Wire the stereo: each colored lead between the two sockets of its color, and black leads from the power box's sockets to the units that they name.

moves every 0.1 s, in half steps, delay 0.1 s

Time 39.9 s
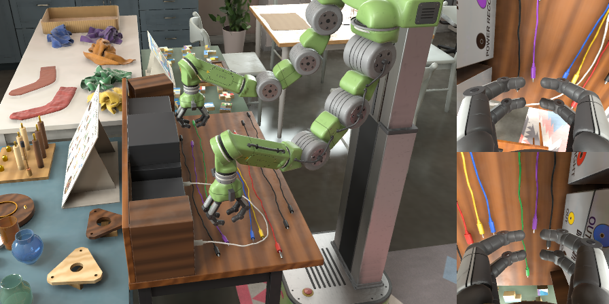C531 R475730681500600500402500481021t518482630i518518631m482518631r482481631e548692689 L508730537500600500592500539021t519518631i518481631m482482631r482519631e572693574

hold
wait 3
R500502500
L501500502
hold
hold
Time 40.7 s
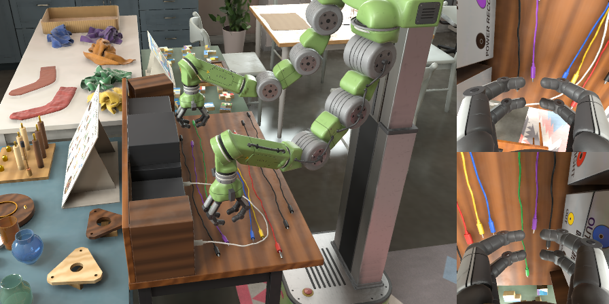C531 R475730681500600500402500481021t518482630i518518631m482518631r482481631e548692689 L508730537500600500592500539021t519518631i518481631m482482631r482519631e572693574

hold
R500520490498504501500 L498520508
R501540480498508501500 L493540519500502500500
R502556474500508500500 L491556526
R501562473500508500500 L491562526500502500500
R500566476500508500500 L491566523
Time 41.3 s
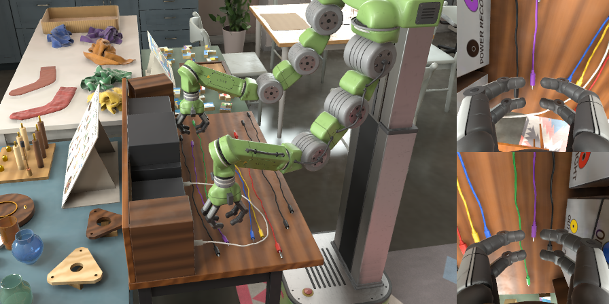C531 R474737677500600500401500485021t518482630i518518631m482518631r482481631e549694688 L507737541500600500592500538021t519518631i518481631m482482631r482519631e573695576

R500566483498506501500 L494566516499502503500
R502554492 L500554510
R503538498 L501538504
R503520501 L501520502
L503508501500500500500
